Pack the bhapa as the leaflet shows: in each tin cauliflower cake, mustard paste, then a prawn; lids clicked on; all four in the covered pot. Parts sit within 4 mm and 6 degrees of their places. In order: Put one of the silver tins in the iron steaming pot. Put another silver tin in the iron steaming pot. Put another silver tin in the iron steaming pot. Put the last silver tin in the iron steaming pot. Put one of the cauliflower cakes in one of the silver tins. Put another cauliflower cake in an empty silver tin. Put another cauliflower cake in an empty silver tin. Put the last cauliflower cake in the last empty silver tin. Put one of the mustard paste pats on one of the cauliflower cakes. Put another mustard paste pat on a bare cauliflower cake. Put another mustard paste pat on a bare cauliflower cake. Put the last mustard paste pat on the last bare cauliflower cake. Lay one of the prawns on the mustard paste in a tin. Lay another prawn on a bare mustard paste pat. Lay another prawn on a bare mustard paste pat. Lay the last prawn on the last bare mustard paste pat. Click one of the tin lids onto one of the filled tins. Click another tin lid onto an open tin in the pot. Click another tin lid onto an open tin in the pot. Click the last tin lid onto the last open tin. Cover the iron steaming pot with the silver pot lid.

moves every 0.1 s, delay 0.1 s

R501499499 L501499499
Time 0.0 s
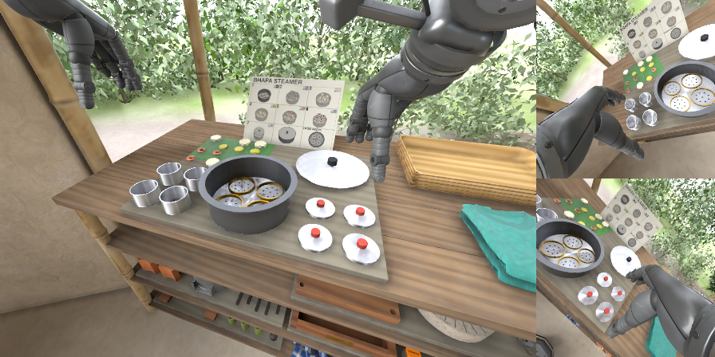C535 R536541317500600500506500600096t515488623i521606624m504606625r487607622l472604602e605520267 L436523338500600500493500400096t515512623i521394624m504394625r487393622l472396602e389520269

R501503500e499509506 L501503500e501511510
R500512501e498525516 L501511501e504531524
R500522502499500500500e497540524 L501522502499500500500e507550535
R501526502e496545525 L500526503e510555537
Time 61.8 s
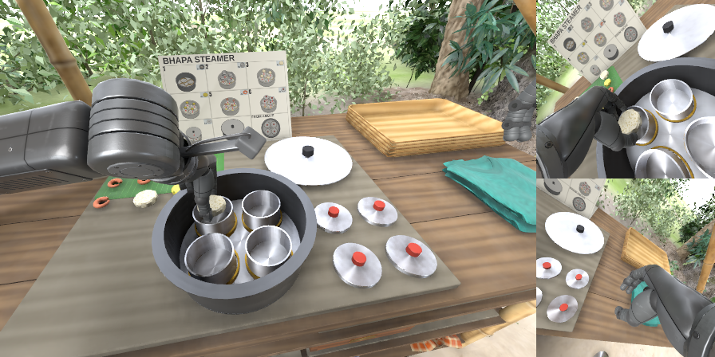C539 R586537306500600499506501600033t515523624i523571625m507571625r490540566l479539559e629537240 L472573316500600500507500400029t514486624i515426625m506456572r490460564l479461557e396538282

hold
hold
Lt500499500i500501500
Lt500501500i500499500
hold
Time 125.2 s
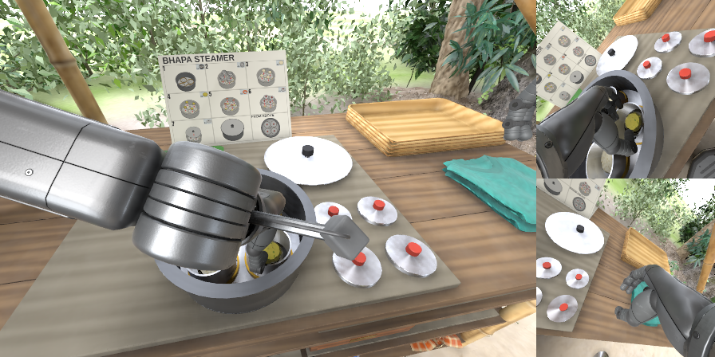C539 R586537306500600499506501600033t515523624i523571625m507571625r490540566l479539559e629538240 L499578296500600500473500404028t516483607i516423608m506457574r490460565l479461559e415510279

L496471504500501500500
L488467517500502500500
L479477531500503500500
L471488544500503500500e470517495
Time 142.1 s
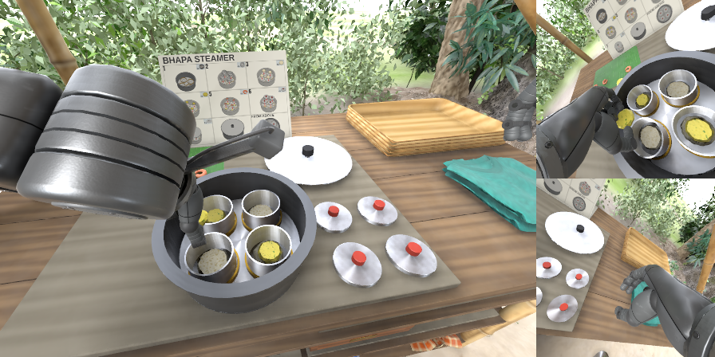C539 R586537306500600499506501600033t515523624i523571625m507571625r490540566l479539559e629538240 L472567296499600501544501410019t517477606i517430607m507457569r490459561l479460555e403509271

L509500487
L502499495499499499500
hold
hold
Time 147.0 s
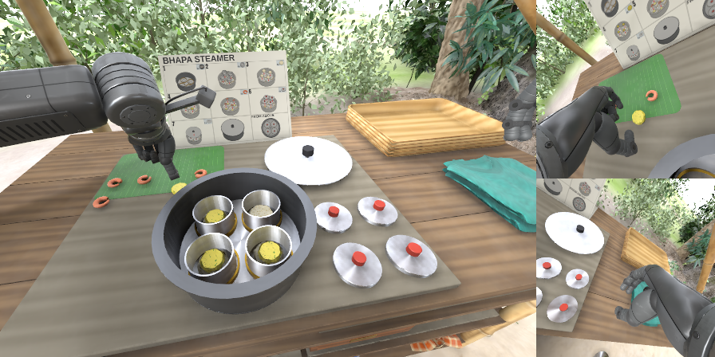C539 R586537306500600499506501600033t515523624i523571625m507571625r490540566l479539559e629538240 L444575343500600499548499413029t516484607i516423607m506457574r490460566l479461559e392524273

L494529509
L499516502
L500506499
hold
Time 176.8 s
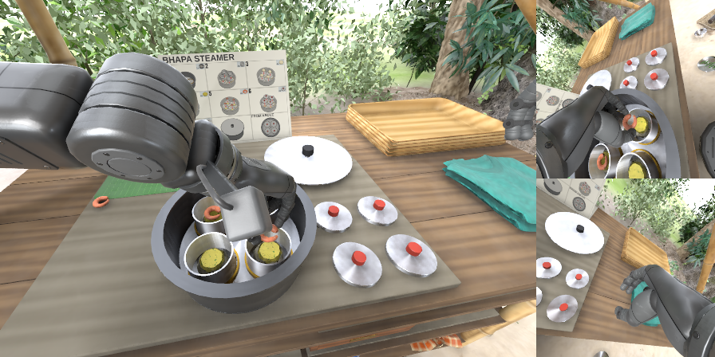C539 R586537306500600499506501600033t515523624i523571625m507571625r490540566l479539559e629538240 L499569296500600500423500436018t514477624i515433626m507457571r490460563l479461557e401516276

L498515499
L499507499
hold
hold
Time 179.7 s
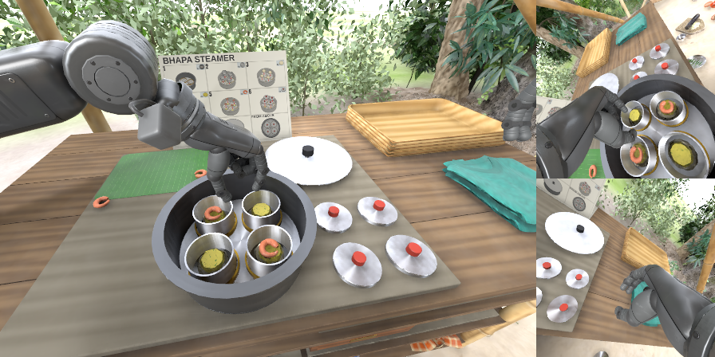C539 R586537306500600499506501600033t515523624i523571625m507571625r490540566l479539559e629538240 L485562316500600500410500457022t515480625i515427625m507457574r490460566l479461560e392529276

L466499544501512500500e500515507
L466499545500512500500e504513509
L465500545500512500500e508511512
L466501545501513500500
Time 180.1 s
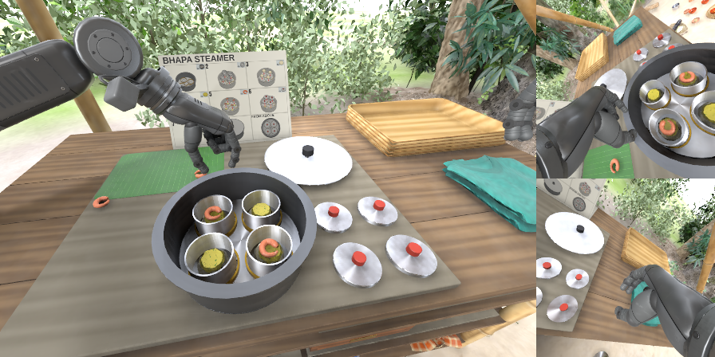C539 R586537306500600499506501600033t515523624i523571625m507571625r490540566l479539559e629538240 L471562335501600499404500472022t515480625i515427625m507457574r490460566l479461560e393534279

L467503545501513500500
L468512543501513500500
L470522540501512500500
L473530536501512501500
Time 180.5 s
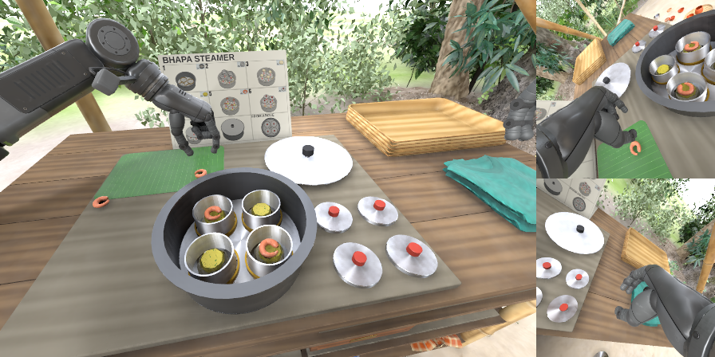C539 R586537306500600499506501600033t515523624i523571625m507571625r490540566l479539559e629538240 L460566350501600500401501488022t515480625i515427625m507457574r490460566l479461560e399538285

L477533530501511501500
L485531520500508501500
L492525509500504500500e512509508
L497514502501502500500
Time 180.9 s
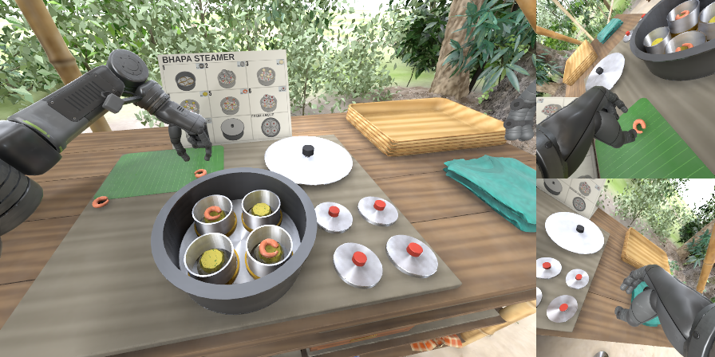C540 R586537306500600499506501600033t515523624i523571625m507571625r490540566l479539559e629538240 L453578361501600499400501501022t515480625i515427625m507457574r490460566l479461560e409544291

hold
hold
hold
hold
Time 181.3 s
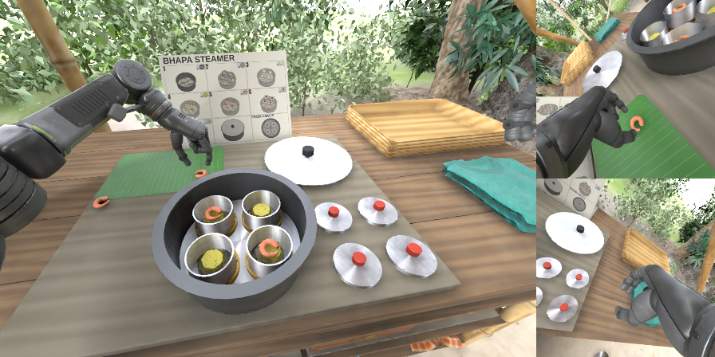C539 R586537306500600499506501600033t515523624i523571625m507571625r490540566l479539559e629538240 L452581362501600500400501502022t515480625i515427625m507457574r490460566l479461560e409546292

L500509499500500501500t500503500i500497500
L499519498
L499523498
L499517499
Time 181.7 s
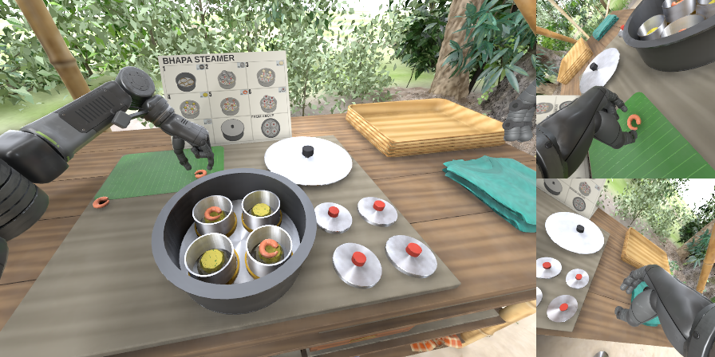C539 R586537306500600499506501600033t515523624i523571625m507571625r490540566l479539559e629538240 L452587361500600500400500502026t514482625i515424625m507457574r490460566l479461560e408549292

L500508499
hold
hold
Lt501500500
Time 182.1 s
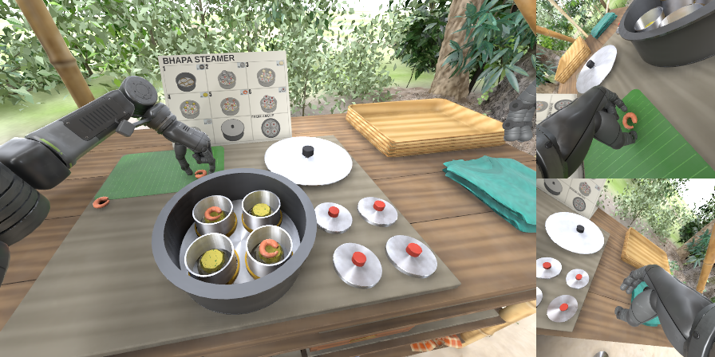C539 R586537306500600499506501600033t515523624i523571625m507571625r490540566l479539559e629538240 L452589361500600500400500502027t514483624i515424625m507457574r490460566l479461560e408550292

hold
Lt501494500i500504500
hold
Li500504500
Lt501494499i500504500
Lt501494499i500504500
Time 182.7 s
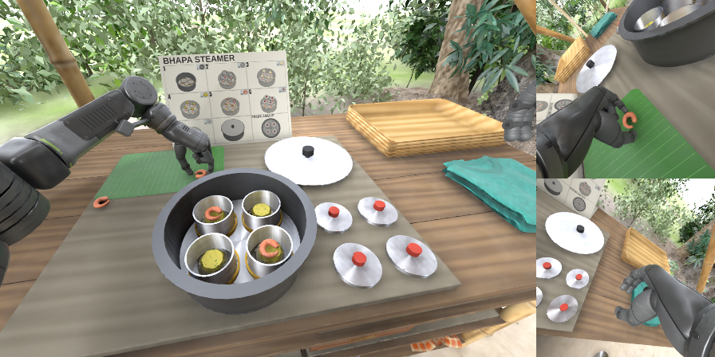C539 R586537306500600499506501600033t515523624i523571625m507571625r490540566l479539559e629538240 L452589362500600500400500502023t514480625i515428625m507457574r490460566l479461560e408550292

Lt501494500i500504500
Li500504500
Lt500499500i500502500r500500499l500500499
Lm500500498r500500498l500500498
Lt500496499i500504499r500500497
Lm500500497l500500498
hold
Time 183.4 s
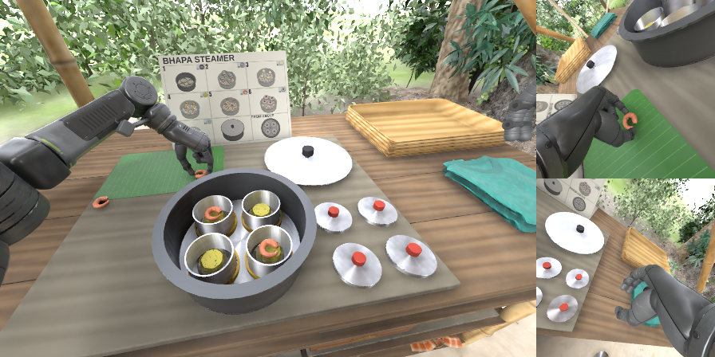C539 R586537306500600499506501600033t515523624i523571625m507571625r490540566l479539559e629538240 L452589361500600500400500502017t515476624i515431625m507457571r490460563l479461557e408550292

hold
L499494499500499500500
L499488498500497500500
L500479498500493500500
L502476496500489500500
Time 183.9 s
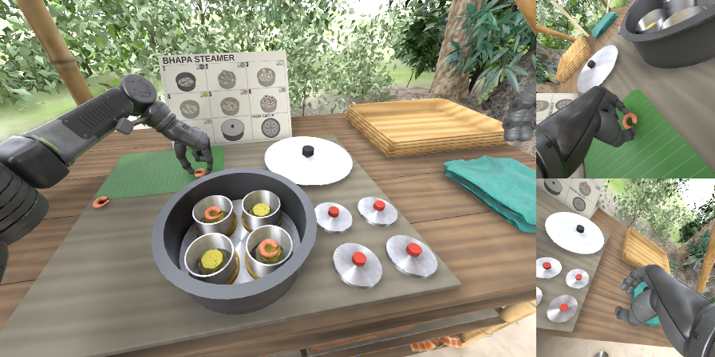C539 R586537306500600499506501600033t515523624i523571625m507571625r490540566l479539559e629538240 L452588361500600500400500500017t515476624i515431625m507457571r490460563l478461557e407549292

L504477495500484500500e485488489
L506481493500481500500e482486487
L507484492500480500500
L508485491501480499500
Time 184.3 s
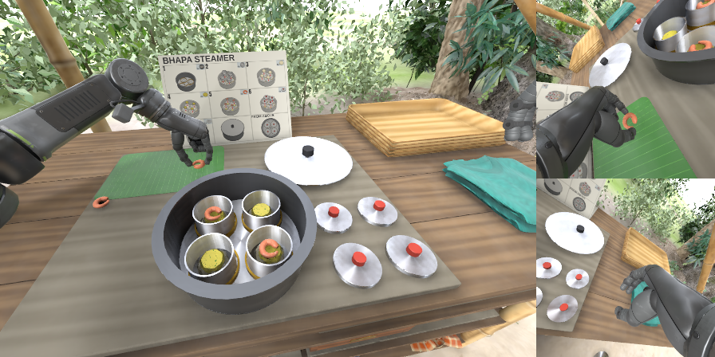C539 R586537306500600499506501600033t515523624i523571625m507571625r490540566l479539559e629538240 L454579359500600500403499477017t515476624i515431625m507457571r490460563l478461557e400543287

L508486490501480499500
L508485490500480500500
L509485490500480500500
L509485490500479500500
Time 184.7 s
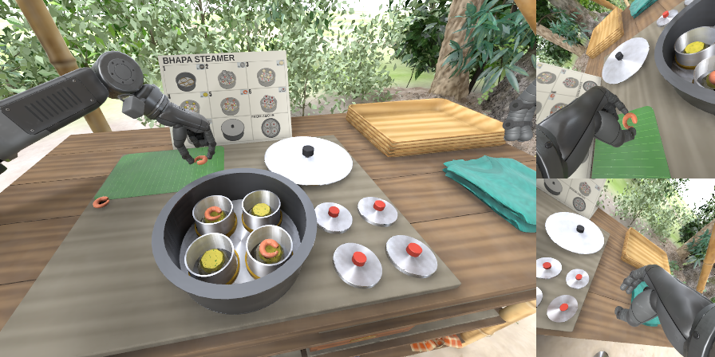C539 R586537306500600499506501600033t515523624i523571625m507571625r490540566l479539559e629538240 L457574356500600500411500454017t515476624i515431625m507457571r490460563l478461557e395540283

L509486490500479500500
L508486490500480500500e498483492
L509488490500480500500e500482493
L509488490500480499500e501480492
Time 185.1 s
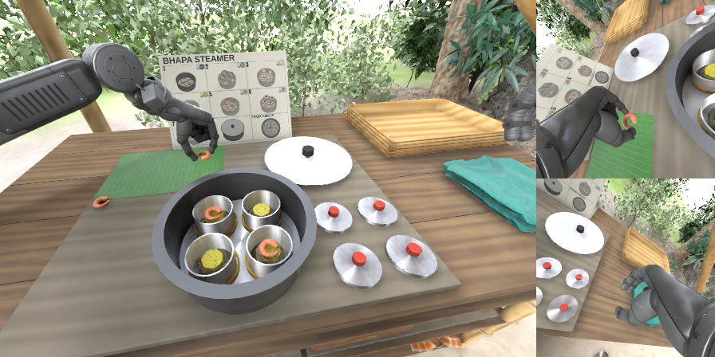C539 R586537306500600499506501600033t515523624i523571625m507571625r490540566l479539559e629538240 L461569353500600500427500431017t515476624i515431625m507457571r490460563l478461557e393534279

L510490489500480500500e504482495
L510491489500480500500
L512491488500479500500
L512493487500479500500
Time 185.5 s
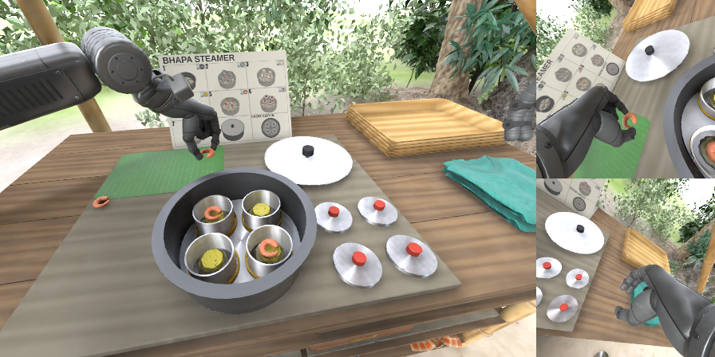C539 R586537306500600499506501600033t515523624i523571625m507571625r490540566l479539559e629538240 L465565349500600500449500414017t515476624i515431625m507457571r490460563l478461557e394527276

L513495486500480500500
L513496486500480500500
L513498486499480500500
L513498486499480500500e517482501
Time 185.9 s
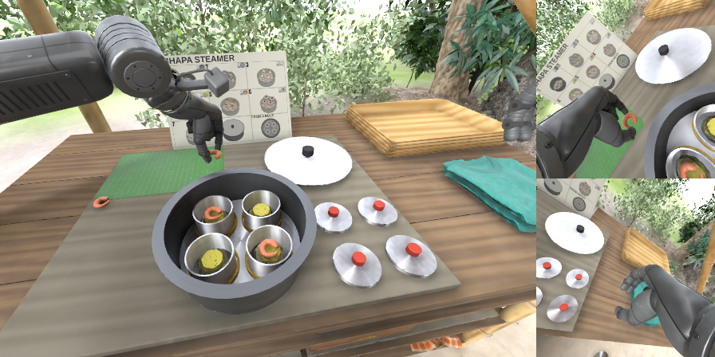C539 R586537306500600499506501600033t515523624i523571625m507571625r490540566l479539559e629538240 L470563344500600500475500403017t515476624i515431625m507457571r490460563l478461557e397521276

L513499485500480500500e520481501
L514499485500479500500
L514499485500479500500
L514498486500480500500
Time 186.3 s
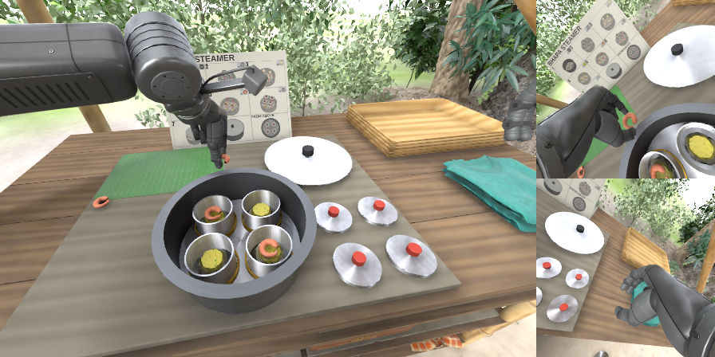C539 R586537306500600499506501600033t515523624i523571625m507571625r490540566l479539559e629538240 L476563338500600500507500400017t515476624i515431625m507457571r490460563l478461557e407512277

L513499485500480500500
L513499485500480500500
L513499485500480500500e529486502
L513499486500480500500
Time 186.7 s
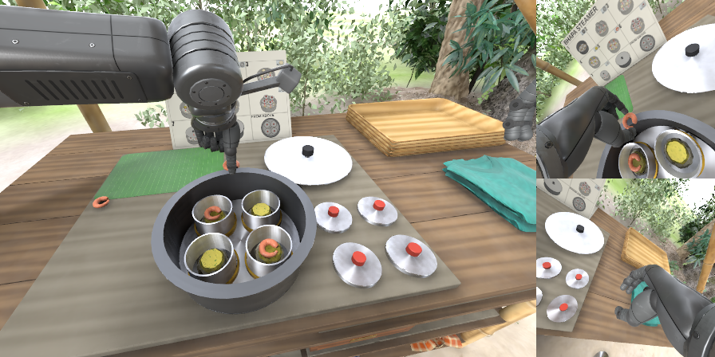C539 R586537306500600499506501600033t515523624i523571625m507571625r490540566l479539559e629538240 L481563333500600500531500405017t515476624i515431625m507457571r490460563l478461557e415509278

L513499486500480500500
L513499485499480500500
L513499485499479500500
L513499485500480500500
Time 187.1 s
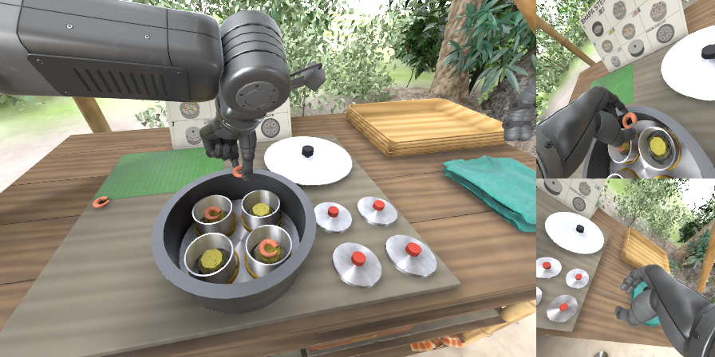C539 R586537306500600499506501600033t515523624i523571625m507571625r490540566l479539559e629538240 L487563327500600500559500419017t515476624i515431625m507457571r490460563l478461557e429504279

L513499486500480500500e530494500
L513499486500480500500
L512499486500481500500
L511499487500484500500
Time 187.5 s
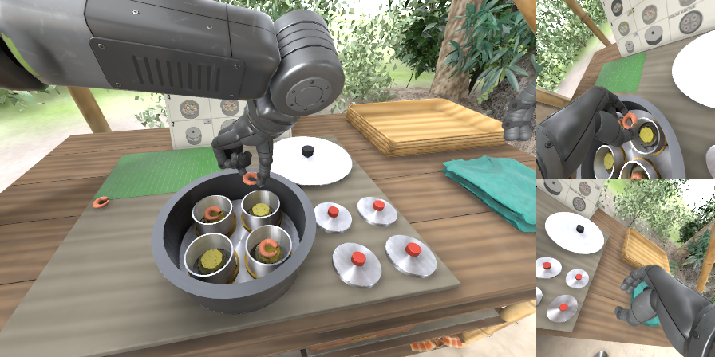C539 R586537306500600499506501600033t515523624i523571625m507571625r490540566l479539559e629538240 L492563322500600500577500436017t515476624i515431625m507457571r490460563l478461557e438502279

L506499492500490500500
hold
hold
hold
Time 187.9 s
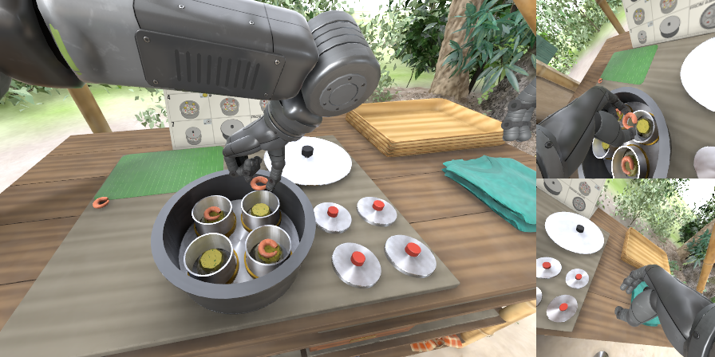C539 R586537306500600499506501600033t515523624i523571625m507571625r490540566l479539559e629538240 L495563319500600500586500449017t515476624i515431625m507457571r490460563l478461557e443502279

hold
hold
L500509498500498500500
L499519498499497500500
L499527498
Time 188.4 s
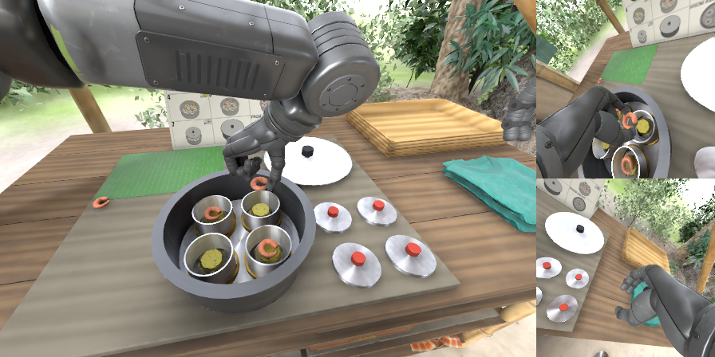C539 R586537306500600499506501600033t515523624i523571625m507571625r490540566l479539559e629538240 L495564319500600500586500449017t515476624i515431625m507457571r490460563l478461557e444502280

L499526499
L499522498e504506505
L499515498
L499507499
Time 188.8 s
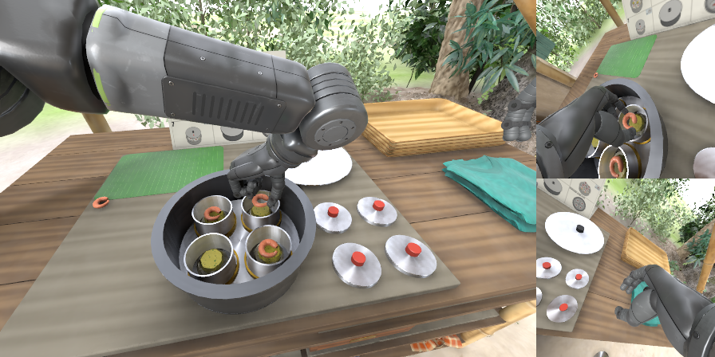C539 R586537306500600499506501600033t515523624i523571625m507571625r490540566l479539559e629538240 L495575319500600499587500451017t515476624i515431625m507457571r490460563l478461557e445506282

hold
hold
hold
Lt500497500i501503500
Lt500499500i500501500
